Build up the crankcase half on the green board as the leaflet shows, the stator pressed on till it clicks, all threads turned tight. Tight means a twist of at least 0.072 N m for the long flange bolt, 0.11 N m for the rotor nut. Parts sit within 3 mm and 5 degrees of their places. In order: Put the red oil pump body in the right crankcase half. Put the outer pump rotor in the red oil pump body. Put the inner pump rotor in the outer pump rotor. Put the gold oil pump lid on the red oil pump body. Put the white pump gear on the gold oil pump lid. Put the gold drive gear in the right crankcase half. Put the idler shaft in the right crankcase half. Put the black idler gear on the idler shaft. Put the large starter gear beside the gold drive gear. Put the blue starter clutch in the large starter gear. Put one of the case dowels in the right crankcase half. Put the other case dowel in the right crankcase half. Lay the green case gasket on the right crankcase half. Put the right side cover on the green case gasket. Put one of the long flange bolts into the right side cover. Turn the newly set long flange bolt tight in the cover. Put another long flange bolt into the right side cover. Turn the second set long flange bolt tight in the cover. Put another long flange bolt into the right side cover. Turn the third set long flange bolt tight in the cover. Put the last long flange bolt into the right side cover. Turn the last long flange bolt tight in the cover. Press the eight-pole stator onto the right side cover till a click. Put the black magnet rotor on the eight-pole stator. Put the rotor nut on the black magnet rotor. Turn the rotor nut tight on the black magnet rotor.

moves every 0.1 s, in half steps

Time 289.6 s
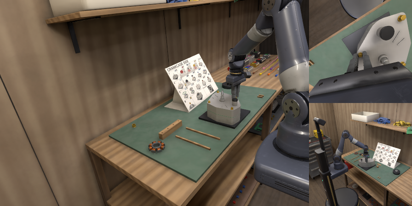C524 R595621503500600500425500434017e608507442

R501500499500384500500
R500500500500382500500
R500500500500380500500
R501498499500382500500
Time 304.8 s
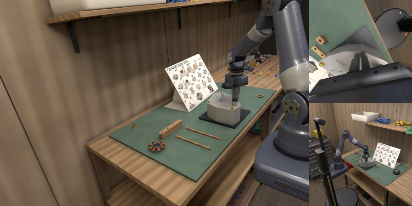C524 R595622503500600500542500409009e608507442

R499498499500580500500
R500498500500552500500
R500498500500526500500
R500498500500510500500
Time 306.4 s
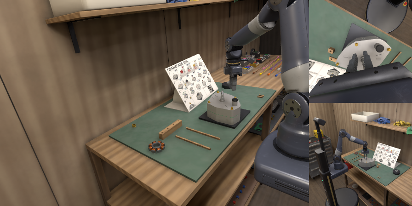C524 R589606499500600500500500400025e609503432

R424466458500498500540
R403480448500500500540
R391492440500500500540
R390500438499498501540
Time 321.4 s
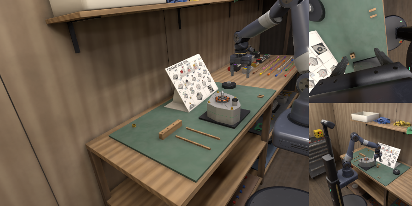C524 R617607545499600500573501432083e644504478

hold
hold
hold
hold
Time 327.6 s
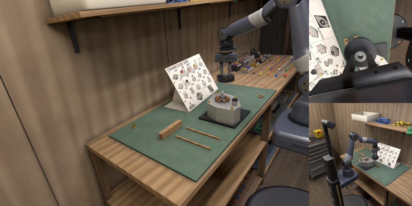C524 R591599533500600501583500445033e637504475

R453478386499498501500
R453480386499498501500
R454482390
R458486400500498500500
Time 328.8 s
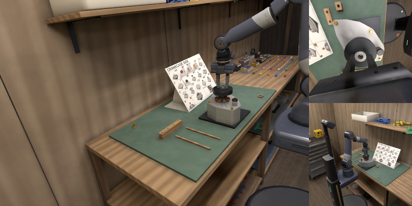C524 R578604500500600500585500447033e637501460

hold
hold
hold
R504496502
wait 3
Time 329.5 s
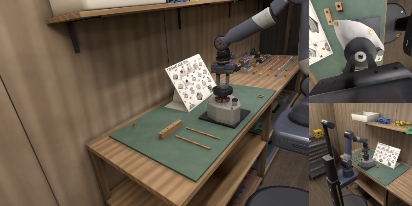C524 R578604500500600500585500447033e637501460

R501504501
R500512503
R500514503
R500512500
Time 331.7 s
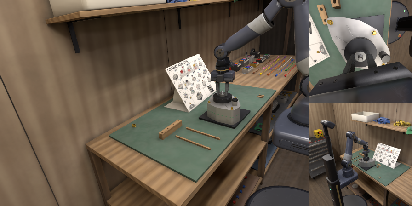C524 R578615501500600500585500447033e631503464

hold
hold
R503498500500500500510
R503498500500500500507
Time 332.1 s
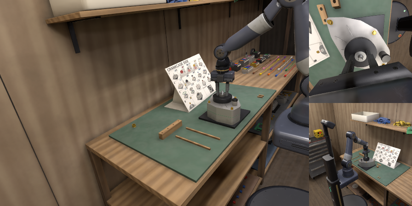C524 R578615501500600500585500447041e631503464

hold
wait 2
R501486499
R503470500
R503458500
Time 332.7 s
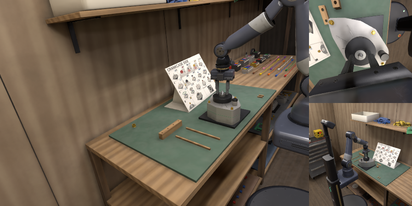C524 R578613501500600500585500447040e633502463

R501454501
R500460500
R500472500
R501484499
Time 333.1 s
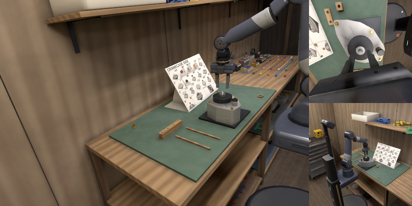C524 R578603501500600500585500447040e637501460

hold
hold
R501500501
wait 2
B500503500
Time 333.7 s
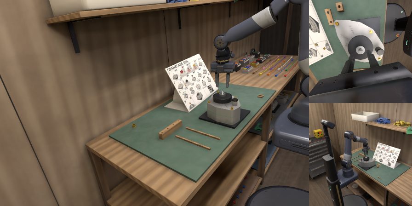C524 R578603501500600500585500447040e637501460

B500509500
B500519500
B500530501
B500539501
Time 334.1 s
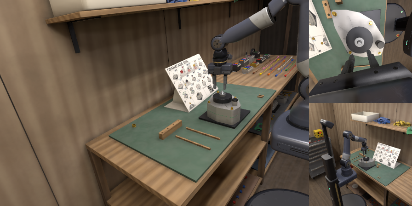C524 R573603495500600500585500447040e632501454

B501546501
B501554501
B500559502
B500563502
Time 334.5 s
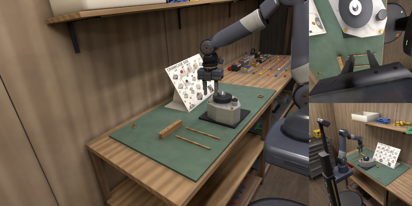C524 R554603475500600500585500447040e616501437

B501565502
B501568501
B500567501
B500565502
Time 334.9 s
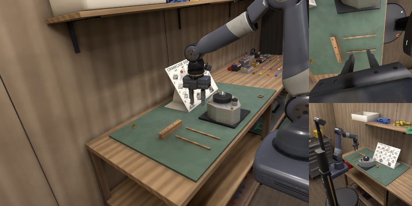C524 R534603453500600500585500448040e596501416

B501561502
B501556501
B500549501
B500541501
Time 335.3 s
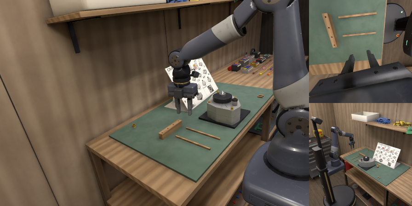C524 R517603435500600500585500448040e579501397

B500534501
B500525501
B500514500
hold
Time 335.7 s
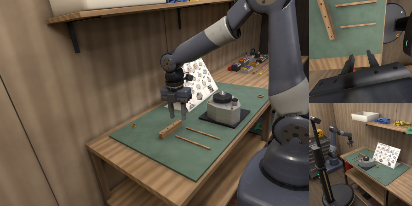C524 R511603428500600500586500448040e571501389

hold
hold
hold
hold
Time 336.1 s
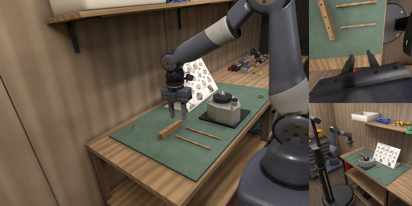C524 R511603428500600500585500448040e571501389

hold
R489490515501494501500
R472486535504488502500
R450504561507478502500
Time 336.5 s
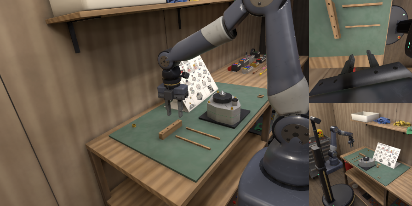C524 R508601432499600502588501452040e569502390

R433526581510470502500
R422536593513466502500
R420538597514464504500
R420538597514462504500
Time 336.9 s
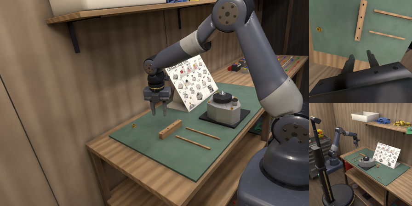C524 R492608451497599509597506475040e554510402

R420536597514464501500
R418536597514464501500
R418536597514464501500
R419538599516464500500
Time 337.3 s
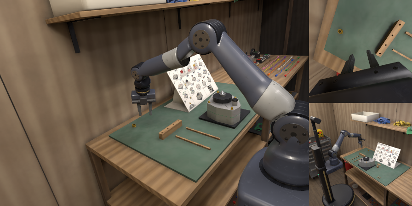C524 R471617475493598519600506507040e539526415

R422536596517464498500
R424538592517466498500
R430542584514470498500
R447546563511476498500
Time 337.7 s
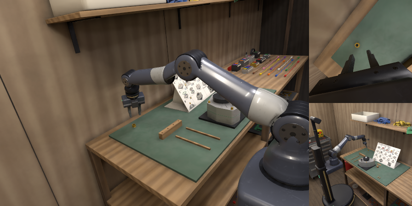C524 R455626494490596527595502531040e527549426

R463546543508484501500
R479544524506492500500
R492542512503496500500
R498524504
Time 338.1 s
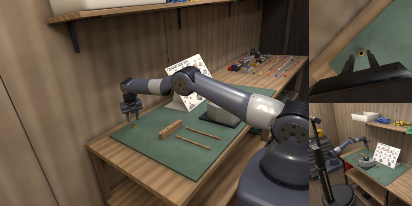C524 R451636499489595529593500536040e523565430

hold
R501498499
hold
R501500499
R501510499500504500500
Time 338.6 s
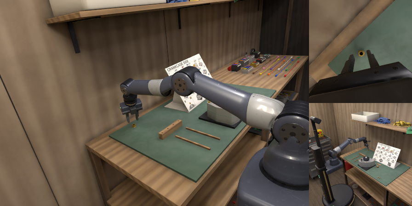C524 R451636499488595529593500536040e523565430

R503522500500508500500
R503528500501506501500
R501528499
R501522499
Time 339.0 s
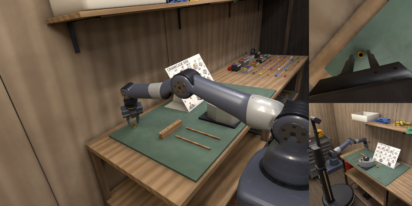C524 R451642499489595530594501533040e522568431

R501518499
hold
hold
R503498500500500500470
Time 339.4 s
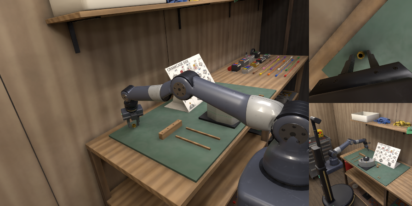C524 R451645499489595530594501533040e522569431

hold
hold
hold
hold
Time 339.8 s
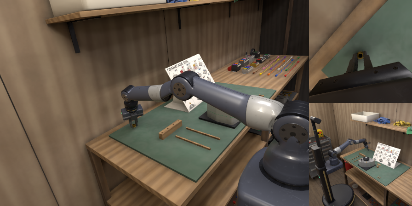C524 R451645499489595530594500533018e522569431

hold
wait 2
R503476497
R506456498499498499500
R516448500497492497500
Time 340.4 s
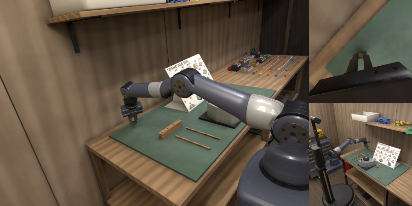C524 R451640499489595530594500533018e522567430

R530452500499486496500
R551454500496474493500
R571456501495462488500
R593462503492448485500
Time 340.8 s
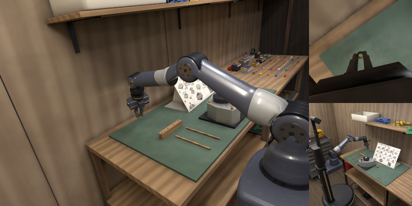C524 R464630499490596524583495555018e529552431

R610468501490438485500
R619468502490432485500
R620468500491430487500
R618470500491432490500
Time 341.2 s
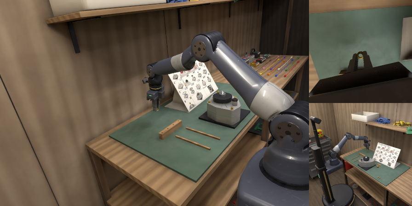C524 R489623499490599512545493589018e543536432

R619468502489430491500
R619468502489430494500
R618468500489430496500
R618468500490430498500
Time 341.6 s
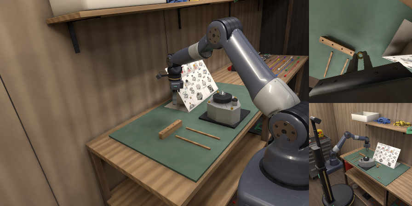C524 R515616500490600499493500600018e557527433

R619468502490430501500
R618468500490430504500
R616468501490430504500
R616468501490430506500
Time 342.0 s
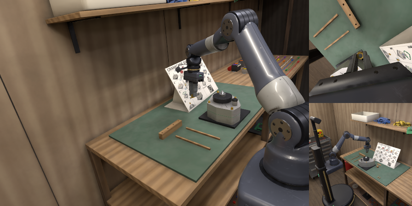C524 R540610500491599487444506583018e570522434

R616468501490430509500
R618468500489430512500
R615468500489434512500
R605472501492440512500
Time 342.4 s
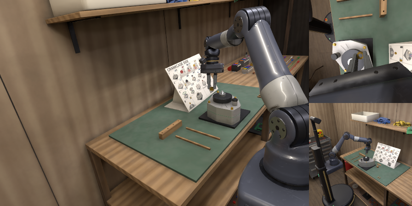C524 R566603501492596475410504544018e581521436

R588480500492448512500
R558498499494466508500
R534514499497480505500
R513514499
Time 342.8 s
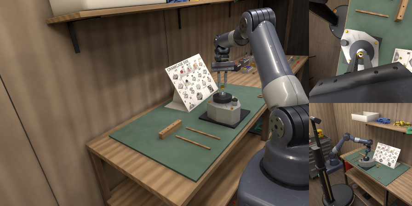C524 R577603501492595470403499523018e587523439

R504504499500498500500
hold
R499498499
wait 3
R499498496
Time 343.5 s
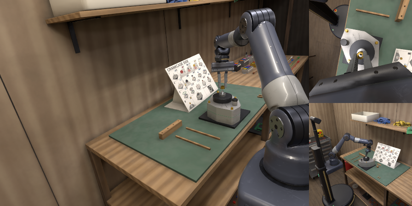C524 R577604501492595470403499523018e587524439

hold
hold
hold
R500508500
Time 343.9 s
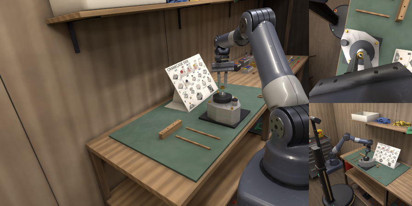C524 R577604501492595470403499523018e587523439

R500516500
R499518499
R499516499
R500516497
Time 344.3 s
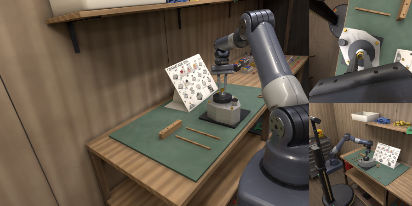C524 R577608501492595470403499523018e587524440

R501516499
hold
R500500500
R500500500
hold
R500500500500500500513
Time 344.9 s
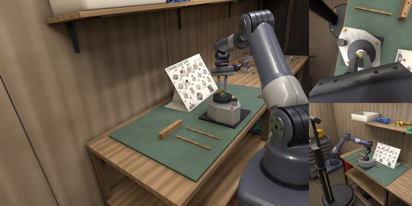C524 R577609501492595469403499523018e587525440

hold
hold
hold
R500498497503500500500
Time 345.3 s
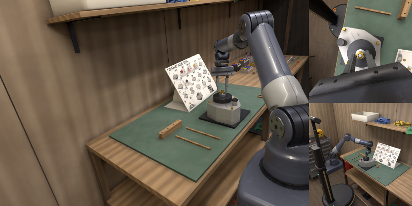C524 R577609501492595469403500523031e587525440

R500498497511500498500
R501498499522500494500
R501500499530500492500
R500498500536500492500
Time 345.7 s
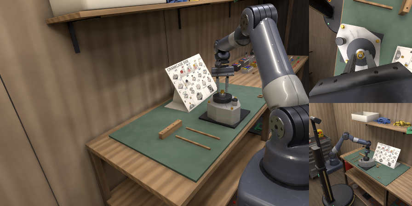C524 R577610501496599484403500523031e586519434

R499496499529500493500
R500498497522500494478
hold
R500498500504500499500
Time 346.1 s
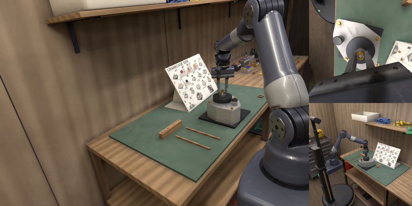C524 R577609501500600500403500523021e586513426

hold
hold
hold
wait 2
R500498500500516500500
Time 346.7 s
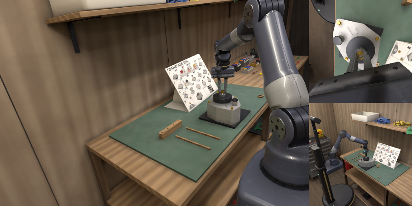C524 R577609501500600500403500524018e586513426

R500498500500538500500
R500498500500568500500
R500498500500596500500
R500498500500608500500
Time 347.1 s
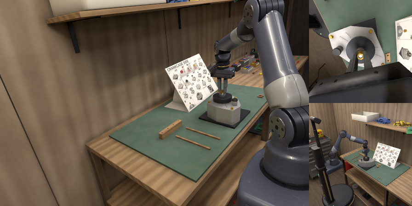C524 R577610501500600500432500573018e586513426

R500498500500608500500
R500498500500610500500
R500498500500610500500
R500500500500612500500
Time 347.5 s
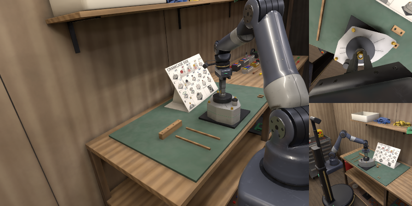C524 R577610501500600500498500600018e586513426

R500500500500610500500
R500498500500610500500
R500498500500610500500
R501498499500612500500
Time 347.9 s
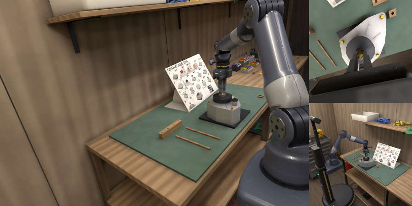C524 R577610501500600500579500561018e586514426

R501498499500612500500
R500498497500610500500
R499498499500610500500
R499498499500610500500
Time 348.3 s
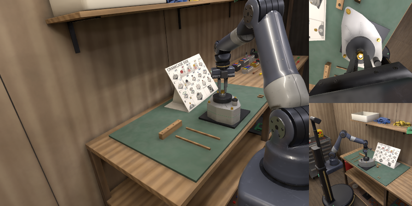C524 R577610501500600500598500481018e586513426

R499498499500610500500
R499498499500610500500
R499498499500610500500
R499500499500608500500
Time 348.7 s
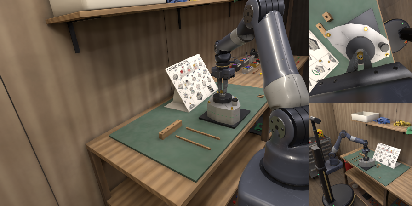C524 R577610501500600500552501415018e586513426

R499500499500610500500
R499498499500612500500
R499498499500610500500
R499498499500610500500
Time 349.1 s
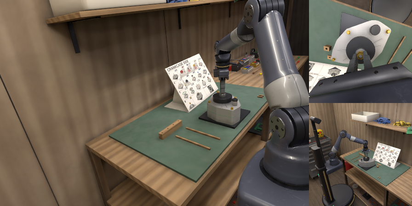C524 R577610501500600500471500404018e586513426

R499498499500610500500
R499498499500608500500
R500498500500606500500
R500498500500580500500
